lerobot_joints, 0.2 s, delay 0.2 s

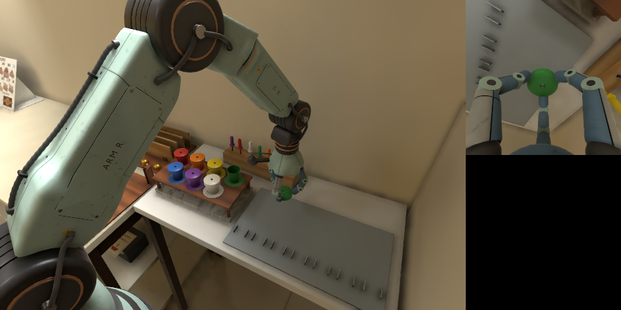R joints 7 34 96 1 43 -17, 508 -70 96, 0 -1 -100, 99 16 0, 43, tips 0 -31 146, 25 14 146, -26 15 146. Torso joints 275. Base. Camera 11 -340 644, 59 55 -60, 65 -76 -5
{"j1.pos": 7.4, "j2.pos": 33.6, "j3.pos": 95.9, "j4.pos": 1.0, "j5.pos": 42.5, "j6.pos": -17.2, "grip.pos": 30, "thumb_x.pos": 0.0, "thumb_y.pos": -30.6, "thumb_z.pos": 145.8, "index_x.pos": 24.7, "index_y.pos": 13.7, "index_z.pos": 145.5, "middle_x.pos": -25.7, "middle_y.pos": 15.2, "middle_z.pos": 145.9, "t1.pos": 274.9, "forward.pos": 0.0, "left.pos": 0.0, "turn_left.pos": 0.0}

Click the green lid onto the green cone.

{"j1.pos": -2.4, "j2.pos": 28.1, "j3.pos": 99.6, "j4.pos": -0.9, "j5.pos": 44.5, "j6.pos": -4.4, "grip.pos": 20, "thumb_x.pos": 0.0, "thumb_y.pos": -10.4, "thumb_z.pos": 137.6, "index_x.pos": -0.4, "index_y.pos": -0.2, "index_z.pos": 132.5, "middle_x.pos": 0.6, "middle_y.pos": -0.4, "middle_z.pos": 132.7, "t1.pos": 274.9, "forward.pos": 0.0, "left.pos": -0.1, "turn_left.pos": 0.0}
